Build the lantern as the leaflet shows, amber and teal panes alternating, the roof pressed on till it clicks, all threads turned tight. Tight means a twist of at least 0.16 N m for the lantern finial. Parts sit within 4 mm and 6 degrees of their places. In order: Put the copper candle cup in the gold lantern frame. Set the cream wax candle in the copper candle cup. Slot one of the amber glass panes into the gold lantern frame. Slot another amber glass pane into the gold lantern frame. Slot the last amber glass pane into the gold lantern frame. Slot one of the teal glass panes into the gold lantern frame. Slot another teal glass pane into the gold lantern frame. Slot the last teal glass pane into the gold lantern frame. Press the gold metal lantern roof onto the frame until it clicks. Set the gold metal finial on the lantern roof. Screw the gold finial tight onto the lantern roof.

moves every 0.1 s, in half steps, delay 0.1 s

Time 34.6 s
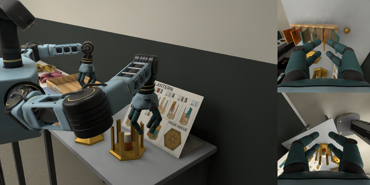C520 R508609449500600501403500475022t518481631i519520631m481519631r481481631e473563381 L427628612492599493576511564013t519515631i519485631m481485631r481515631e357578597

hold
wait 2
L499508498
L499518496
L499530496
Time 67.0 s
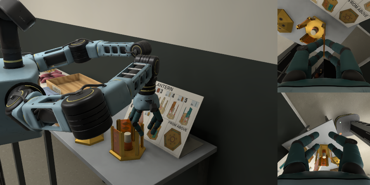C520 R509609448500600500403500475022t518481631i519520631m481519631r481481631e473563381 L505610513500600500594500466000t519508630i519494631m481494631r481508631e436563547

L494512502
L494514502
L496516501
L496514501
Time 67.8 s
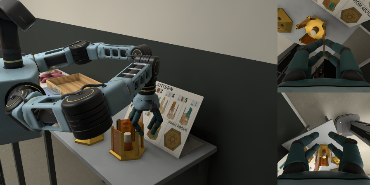C520 R509609448500600500403500475022t518481631i519520631m481519631r481481631e473563381 L504614513499600500594501466000t519508630i519494631m481494631r481508631e436566547

hold
hold
L496508501
L496520501499498498500
L496542501
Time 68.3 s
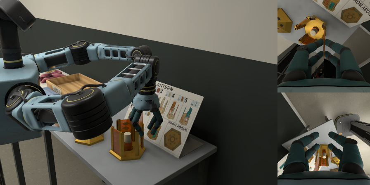C520 R508609448500600500403500475022t518481631i519520631m481519631r481481631e473563381 L504615513499600500594501466000t519508630i519494631m481494631r481508631e436566547

L496560501
L496580499
L496592501
L496594501
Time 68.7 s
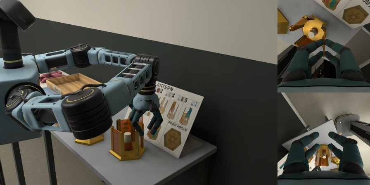C520 R508609448500600500403500475022t518481631i519520631m481519631r481481631e473563381 L504625513499600500594501467000t519508630i519494631m481494631r481508631e436569549

L496588501
L496572501
L496554501
L496536501
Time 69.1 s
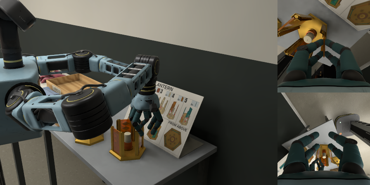C520 R509609448500600500403500475022t518481631i519520631m481519631r481481631e473563381 L504639513499600500594501467000t519508630i519494631m481494631r481508631e437576549

L496524501
hold
hold
hold
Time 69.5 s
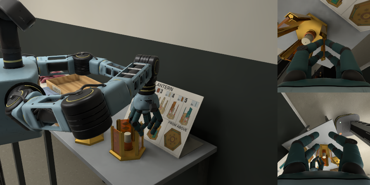C520 R508609448500600500403500475022t518481631i519520631m481519631r481481631e473563381 L504643513499600499594500467000t519508630i519494631m481494631r481508631e437579549

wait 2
Lt500494498i500509496m500509496r500491496
Lt500499500i500499500m500499500r500499500
Lt500502500i500498500m500498500r500502500
L496498501t500504500i500496500m500496500r500504500
L496488501t500506500i500493500m500494500r500506500
L496474501t500506500m500493500r500506500
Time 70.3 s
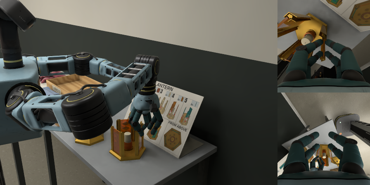C520 R509609448500600500403500475022t518481631i519520631m481519631r481481631e473563381 L504643513499600500594500467005t518511631i519490631m481490631r481511631e437579549

L495458504t500503500m500496500r500504500
L491450510r500501500
L477450531500496500500
L460456556501490502500
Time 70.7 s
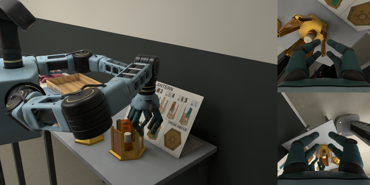C520 R509609448500600500403500475022t518481631i519520631m481519631r481481631e473563381 L504637514500600500594500467015t518515631i519485631m481485631r481515631e437576550

L441464593501478502500
L424472617501466504500
L414480636502458506500
L408486642500456506500
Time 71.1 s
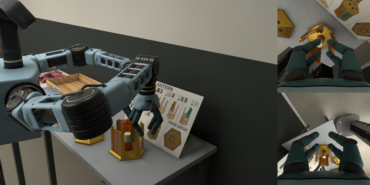C520 R509609448500600500403500475022t518481631i519520631m481519631r481481631e473563381 L495632528499600500598501479015t518515631i519485631m481485631r481515631e431572564

L405488646500456506500e403486606
L403490646500458506500e398486595
L403490648500458506500e392490584
L403490648500458506500
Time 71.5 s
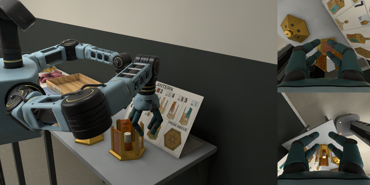C520 R508609448500600500403500475022t518481631i519520631m481519631r481481631e473563380 L481630550497600500600503503015t518515631i519485631m481485631r481515631e415569582

L403492648498458507500
L403492648498458507500
L405492646498460507500
L405490647500460506500
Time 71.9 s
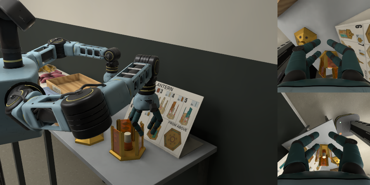C520 R508609448500600500403500475022t518481631i519520631m481519631r481481631e473563380 L465628573495600498597505525015t518515631i519485631m481485631r481515631e396570593

L405490646500460506500
L405492646500458506500
L406492643500460506500
L412492637500462506500
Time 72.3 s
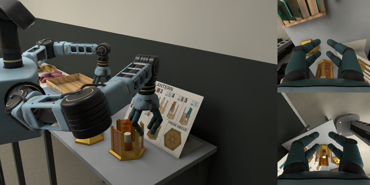C520 R508609448500600500403500475022t518481631i519520631m481519631r481481631e473563380 L449627599493600495587508548015t518515631i519485631m481485631r481515631e376573598

L423492618499466504500
L435494599499472504500
L451496572501480504500
L466498548501486504500e487496498
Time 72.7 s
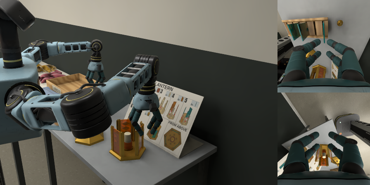C520 R508609448500600500403500475022t518481631i519520631m481519631r481481631e473563381 L439626615492599493579510561015t518515631i519485631m481485631r481515631e369574598

L481500526
L489502510
L494504502
hold
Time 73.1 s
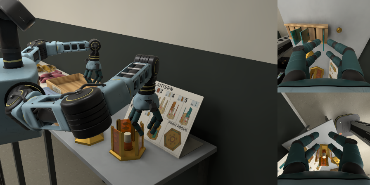C520 R508609448500600500403500475022t518481631i519520631m481519631r481481631e473563381 L435626619491599493576511564015t518515631i519485631m481485631r481515631e368574598

L497502499
hold
hold
hold
hold
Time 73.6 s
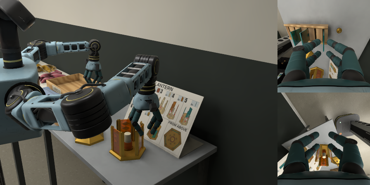C520 R508609448500600500403500475022t518481631i519520631m481519631r481481631e473563381 L435626619491599493576511564015t518515631i519485631m481485631r481515631e367574598

hold
L501498496
hold
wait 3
L499508496
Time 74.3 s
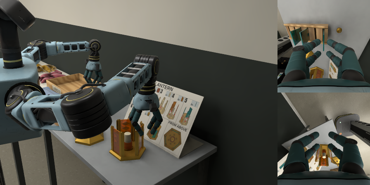C520 R508609448500600500403500475022t518481631i519520631m481519631r481481631e473563381 L436626619491599493576511564015t518515631i519485631m481485631r481515631e368574598

L499516496
L496530495
L494538496499500498500
L494538496
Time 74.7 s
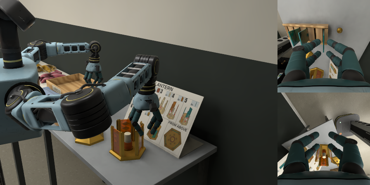C520 R508609448500600500403500475022t518481631i519520631m481519631r481481631e473563381 L436630619491599493576511564015t518515631i519485631m481485631r481515631e367575598

L494530496
hold
hold
L499502498
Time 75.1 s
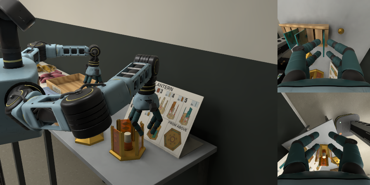C520 R508609448500600500403500475022t518481631i519520631m481519631r481481631e473563381 L435634618492599493576511564015t518515631i519485631m481485631r481515631e367576598

hold
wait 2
Lt500496500i500506499m500505500r500495500
hold
Lt500496500i500506500m500505500
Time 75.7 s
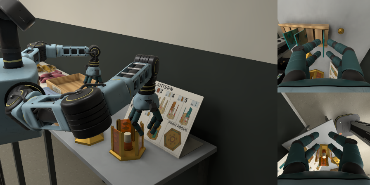C520 R508609448500600500403500475022t518481631i519520631m481519631r481481631e473563381 L435634618492599493576511564013t518514631i519486631m481486631r481514631e367576598

Lt500496500i500505500m500505500r500495500
Lt500496500i500504500m500505500r500495500
L497496499t500496500i500505500m500505500r500495500
L500486500t500499500i500502499m500502499r500498499
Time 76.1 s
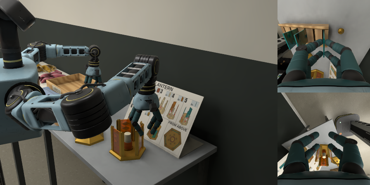C520 R508609448500600500403500475022t518481631i519520631m481519631r481481631e473563381 L435634618492599493576511564002t518509631i519491631m481491631r481509631e367576598

L500474500t500495498i500509496m500509496r500491496
L503452501t500491495i500516491m500516491r500484491
L504434501t500488493i500519489m500519489r500481489
L513422494t500489494i500518490
